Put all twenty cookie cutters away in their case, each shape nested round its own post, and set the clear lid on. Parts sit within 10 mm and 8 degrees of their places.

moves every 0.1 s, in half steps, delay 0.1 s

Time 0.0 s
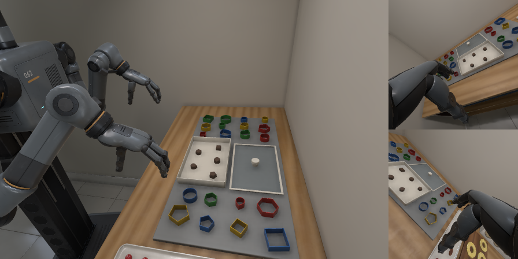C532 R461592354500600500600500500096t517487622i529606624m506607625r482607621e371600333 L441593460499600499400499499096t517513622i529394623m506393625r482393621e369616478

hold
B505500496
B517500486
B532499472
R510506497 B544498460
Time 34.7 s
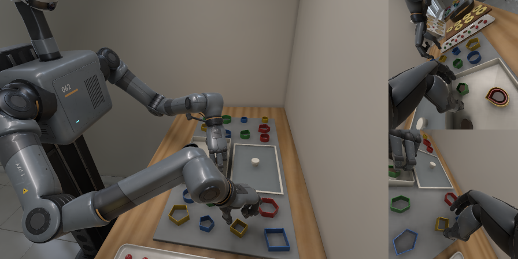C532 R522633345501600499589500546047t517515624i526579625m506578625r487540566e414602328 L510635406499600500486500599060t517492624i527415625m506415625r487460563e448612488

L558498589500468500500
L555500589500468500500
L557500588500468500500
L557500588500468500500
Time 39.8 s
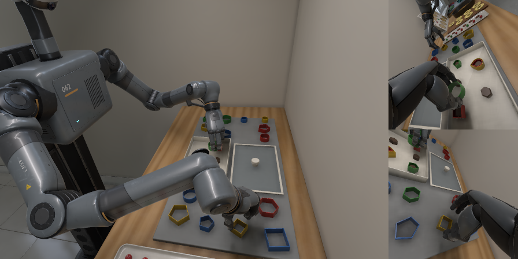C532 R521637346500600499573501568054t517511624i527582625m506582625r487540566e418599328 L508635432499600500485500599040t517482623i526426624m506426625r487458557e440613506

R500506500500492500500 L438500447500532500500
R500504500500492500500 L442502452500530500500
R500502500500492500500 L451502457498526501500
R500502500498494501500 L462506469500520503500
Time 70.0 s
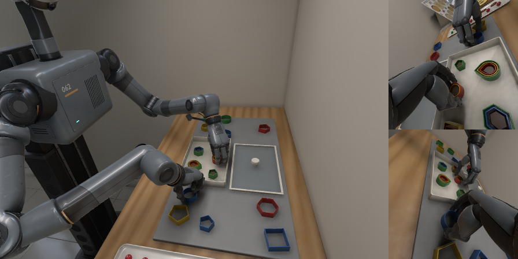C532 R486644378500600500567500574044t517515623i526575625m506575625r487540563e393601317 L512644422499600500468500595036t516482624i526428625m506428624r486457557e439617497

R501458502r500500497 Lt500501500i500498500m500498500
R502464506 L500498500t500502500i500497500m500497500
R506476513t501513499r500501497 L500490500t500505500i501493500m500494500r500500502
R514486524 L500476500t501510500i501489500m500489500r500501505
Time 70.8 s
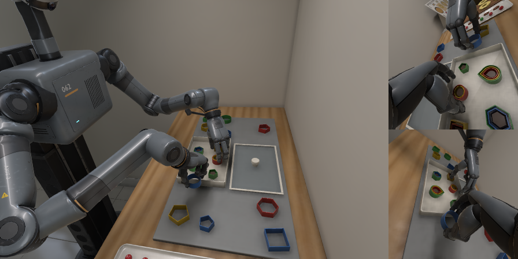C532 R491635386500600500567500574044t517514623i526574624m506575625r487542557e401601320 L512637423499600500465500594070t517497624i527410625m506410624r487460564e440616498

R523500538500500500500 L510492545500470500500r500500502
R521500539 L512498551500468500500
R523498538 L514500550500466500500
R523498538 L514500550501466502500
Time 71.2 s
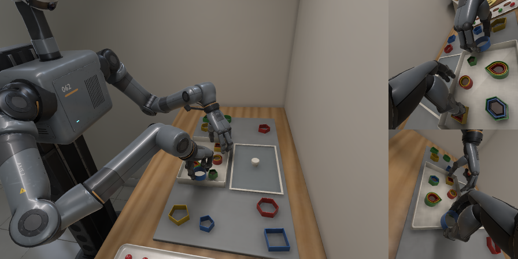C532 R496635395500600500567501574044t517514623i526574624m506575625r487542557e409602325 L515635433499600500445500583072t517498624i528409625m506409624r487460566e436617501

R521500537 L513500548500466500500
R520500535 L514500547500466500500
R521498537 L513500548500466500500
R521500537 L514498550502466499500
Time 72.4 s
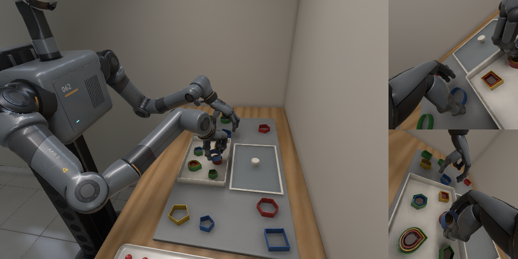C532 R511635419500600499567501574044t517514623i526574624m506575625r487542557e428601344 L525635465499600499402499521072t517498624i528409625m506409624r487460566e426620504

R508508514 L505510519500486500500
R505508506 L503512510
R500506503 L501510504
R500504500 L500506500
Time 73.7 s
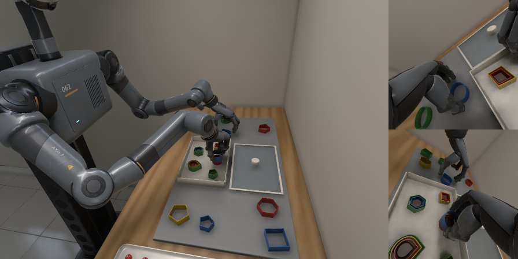C532 R513640422500600500566500575044t517514623i526574624m506575625r487542557e430602347 L526641468499600499401499513064t517494624i527414625m506414624r487460566e424621503

R500520500 L500522500t500496500i500504500m500505500
R500514500 L500514500t500496500i500504500m500505500
L500506500t500496500i500504500m500505500
R497502500t500513498i500495499m500494498r500501499 Lt500496500i500505500m500505500
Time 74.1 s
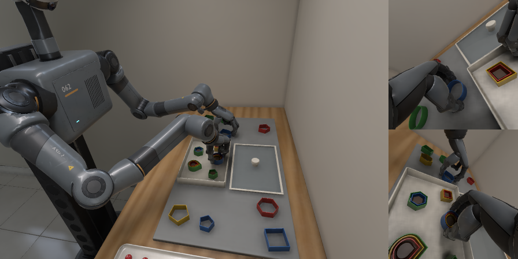C532 R513643422500600500566500575044t517514623i526574624m506575625r487542557e429603348 L526645468499600499401499513053t517490624i527419625m506421624r487460566e423622503

Lt500501500i500505500m500500501
Li500501500m500499500
Lt500495499i500501499m500502499
Rt501509500i500496500m500495499 L500498500t501489499i500503499m500505498r500500497
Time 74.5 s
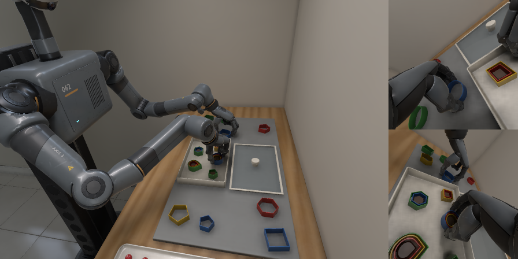C532 R513644422500600500566500575044t516515623i526575624m506575624r486543556e429603348 L526645468499600499401499513052t517490624i526422625m506422625r487460566e423622503

R500502500t500503500i500498500m500498500 L498490501t501487499i500505500m500506499
R500504500t500499500i500501500m500501500 L498478501m500506499r500500497
R500504500m500501500 L500466500t500488499i499507499m500507499r500500497
R500504500t500499500i500502500m500502500 L499458498r500500497
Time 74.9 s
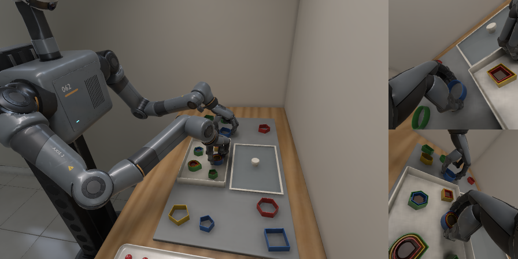C532 R513644422500600500566500575046t516513623i526576625m506576625r486543556e429603348 L526642469499600499401499513049t517487623i526422625m506423624r487460563e423622503

R500500500t500498500i500503500m500502500 L495462494500506500500r500500497
R500490500t500495500i501506500m500506500r500499502 L490474487500512500500
R500474500t501497500r500499505 L485484478500522500500r500499497
R499464498t501499500r500499505 L481494469500532500500
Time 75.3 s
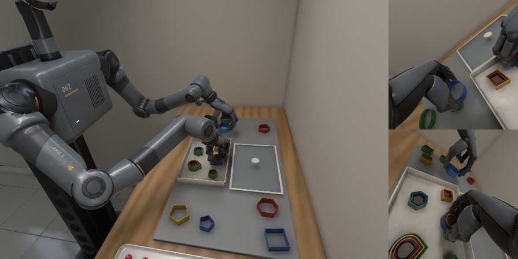C532 R513643422500600500566500575054t516510623i527580625m506581625r486542557e429603348 L524635467499600499402499519048t516488623i526422624m506423624r487460560e425621504

R498464491t501501500i500502500r500499505 L477498467500536500500
R496468482498498501500r500499505 L477500467500536500500t501487499r500499498
R492480468500494500500r500499505 L477500465500536500500
R491492453500492500500 L477500467500536500500
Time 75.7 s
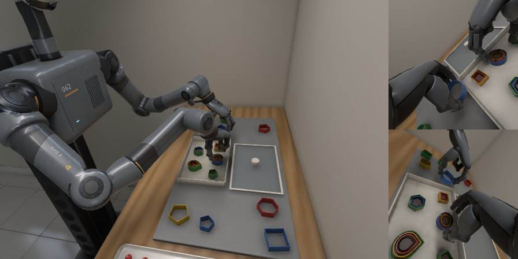C532 R512635420500600499565501576056t517510623i527583625m506583625r487541564e430601346 L520635459499600500411500545048t516488623i526422624m506423624r487458557e425620507

R491498446500494500500 L476500466498536501500
R489500447500494500500 L477500465498536501500
R489502447500494500500 L478500466500536500500
R493500449498492501500 L478500469500534500500
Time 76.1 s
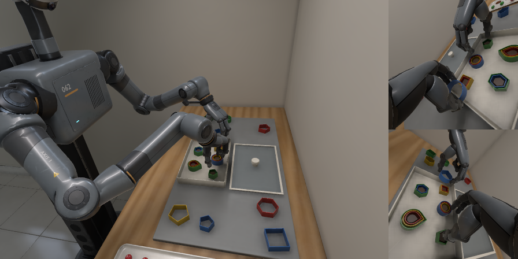C532 R510635408501600499561500579056t517510623i527583625m506583625r487541566e425600338 L514635452499600500426500568048t516488624i526422624m506423624r486458556e425619509

R492500451498492501500 L478500469500534500500
R490498449501494502500 L477498467498536501500e513498497
R489500447501494502500 L477498467498536501500e513498494
R489500447500492500500 L478500466500536500500
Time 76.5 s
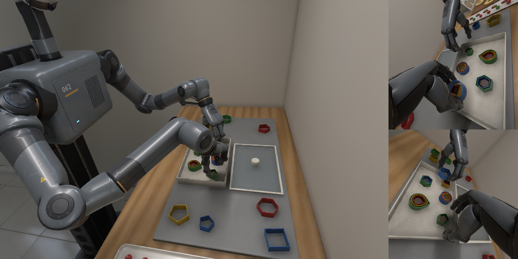C532 R508635397500600499557501582056t517510623i527583625m506583625r487541566e421599331 L509635445499600500448500585048t516488624i526422624m506423624r486458556e428618510

R490500449500492500500 L478500466501534502500
R492500448498494501500 L477500467501534502500
R490500449498494501500 L477500467500536500500
R490500449500494500500 L477500467498536501500
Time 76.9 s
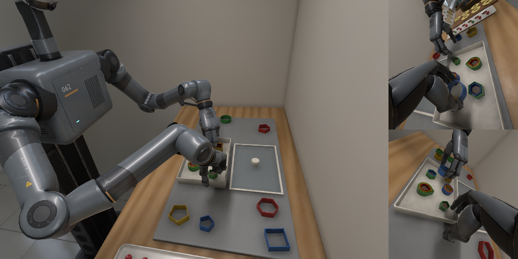C532 R506635385500600499553501585056t517510623i527583625m506583625r487541566e416597326 L504635437499600501472499596048t516488624i526422624m506423624r486458556e432616509

R490500449501494502500 L477500467498534501500
R490500449501492502500 L477500467500534500500
R490500449500492500500 L478500466500536500500
R492500448500494500500 L478500466498536501500
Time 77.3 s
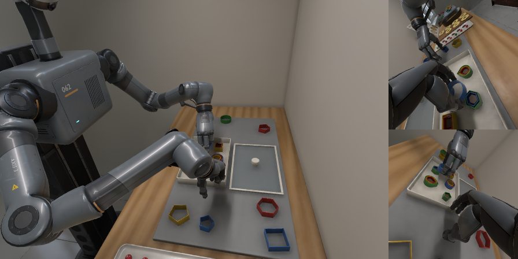C532 R503635374500600499548500588056t517510623i527583625m506583625r487541566e412595321 L499635430499600500499500600048t516488624i526422624m506423624r486458556e436615507

R492500448500494500500 L476500466498536501500
R490500449498492501500 L477500467500534500500
R490498449498492501500 L477500467500536500500
R490500449500494500500 L478498466500534500500
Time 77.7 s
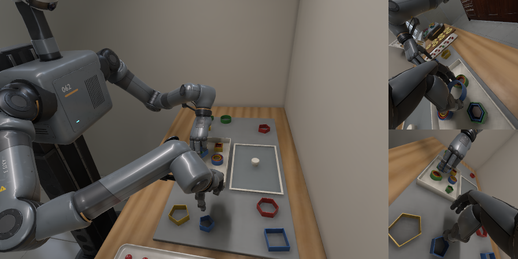C532 R501635362500600499543501590056t517510623i527583625m506583625r487541566e408593317 L494635423500600500527500596048t516488624i526422624m506423624r486458556e442613503

R491502453500494500500 L480500468500532500500
R492504458 L482502474500528500500t502487499r500499500
R494506469501496502500 L486506483500520500500
R495510481 L490508487500514500500
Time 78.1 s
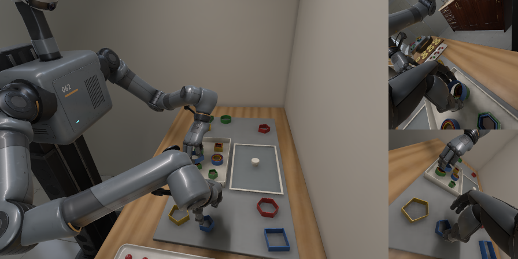C532 R499636352500600499540501592056t517510623i527583625m506583625r487541566e406591315 L489635416500600500548500588048t517488624i526422624m506423624r486457556e447611499

R500512490 L495508494
R500510497 L498508497500502500500
R500506500 L500506500
R500504500 L500502500
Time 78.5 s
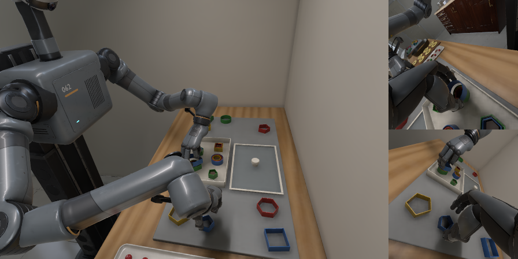C532 R499638350500600499539501592056t517510623i527583625m506583625r487541566e405592315 L488637415500600500553500585048t517488624i526422624m506423624r486457556e448611497

hold
L500500500
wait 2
R500506500t500505500i500495500m500495500 L500502500500504500500
R500512500497500500500 L497506500
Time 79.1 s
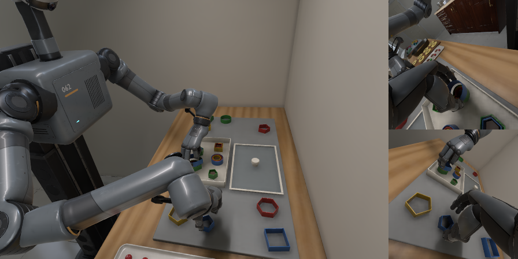C532 R499639350500600499539501592056t517510623i527583625m506583625r487541566e405592315 L488637415500600500552500585048t517488624i526422624m506423624r486457556e448611497

R497518500t500505500i500495500m500495500 L499514498500502500500
R498522501t500504500i500495500m500495500 L500522500
R500524500t500504500i500495500m500495500 L500524500
R501520502t500504500i500495500m500495500 L500520500
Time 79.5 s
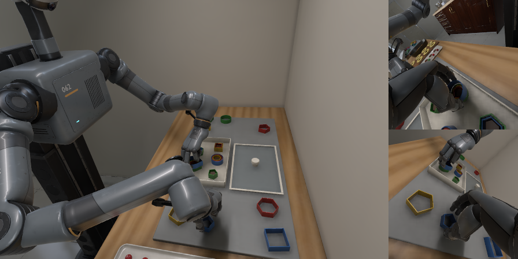C532 R498642350500600498539502592044t517516624i526577625m506577625r487541566e405593315 L488640415500600500554500584048t517488624i526422624m506423624r486457556e447611497

R501514502t500504500i500495500m500495500 L498514501
R500506500t500504500i500495500m500495500 L498508501
Rt500504500i500495500m500494500
Rt500502500i500499500m500499500
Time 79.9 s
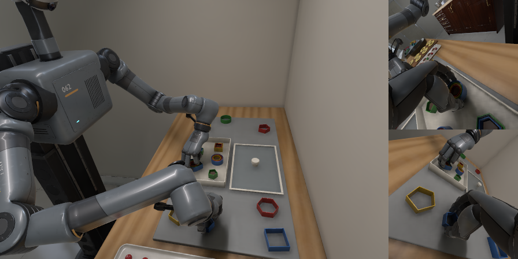C532 R499646350500600498539502592035t517519624i526571625m506571625r487541566e405594316 L488644415500600500554500584048t517488624i526422624m506423624r486457556e446612497

Rt501507498i500498499m500498498r500500498
Rt501512498i500496499m500496498r500500497
Rt501512498m500495498 Lt500490499i500504500m500505499
R500490500t501512498i500494499m500494498r500500497 L500502500t500497500i500501500m500502500
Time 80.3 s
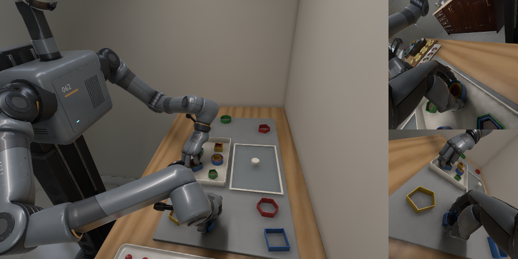C532 R499646350500600498539502592033t517521623i526571625m506570624r487541564e405594316 L488644415500600500554500584048t517488624i526422624m506423624r486457556e446612497

R498480501i499493499r500500497 L500504500t500501500i500499500m500499500
R500466500m500493498 L500504500t500501500i500499500m500499500
R500458500r500500497 Lt500502500i500498500m500498500
R501462507 L500498500t500502500i500498500m500498500e496504495
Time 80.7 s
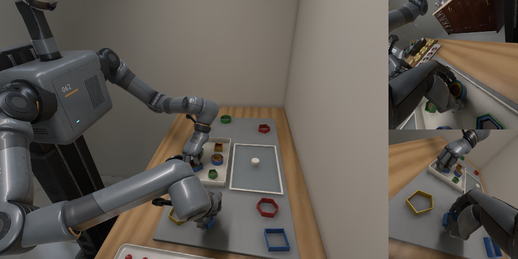C532 R499640350500600498539502592032t517521623i526571625m506570624r487541561e405593315 L488644415500600500554500584052t517490624i526421625m506422625r486457556e446612497

R502474519 L500490500t500505500i501494500m500493500r500501502
R505486532500502500500r500501498 L500476500t500505500i501492500m500491500r500501505
R506494543500504500500 L500462503r500501505
R507498548 L502462516500496500500t500501500r500501505
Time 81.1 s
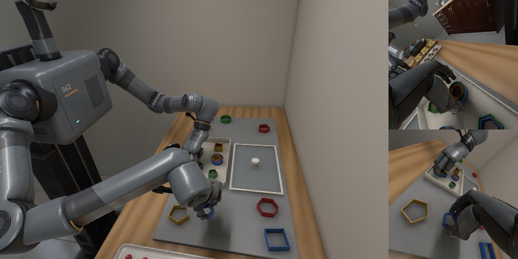C532 R499635355500600498540502592032t517521623i526570625m506570624r487541558e406591315 L488641415500600500554500584064t517494624i527414625m506414625r487458560e446612496

R507500551502504499500m500494499r500501499 L505468532500488500500r500501505
R507500551 L511482555500480500500r500501504
R506498549500504500500 L515492577498472501500r500501503
R507498548500504500500 L518498588498468501500
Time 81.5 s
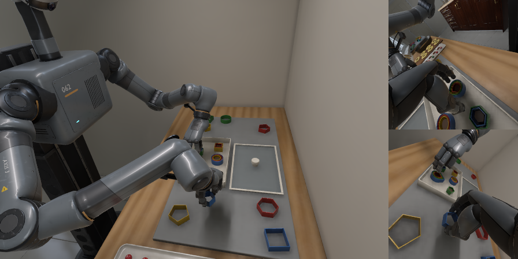C532 R501635366500600499542501591032t517521623i526570625m506570625r486542557e409594318 L490635424500600500544500590066t517495624i527412625m506412625r487459565e445611502

R507500551500504500500 L518500590501468502500
R507500548500504500500 L518500588501468502500e453504544
R507500548 L517500586500468500500
R506500546502504499500 L517500586502468499500
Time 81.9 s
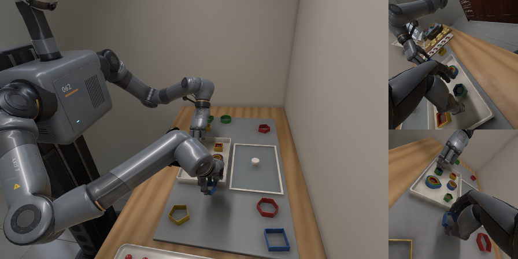C532 R503635377500600499545501589032t517521623i526570625m506570625r486542557e413595321 L494635444499600499520501598066t517495624i527412625m506412625r487460566e435612514

R506500546 L517500586503468500500
R506500546500504500500 L518500588501468502500
R507500548500504500500 L518500588500468500500
R508500549 L517500589500468500500
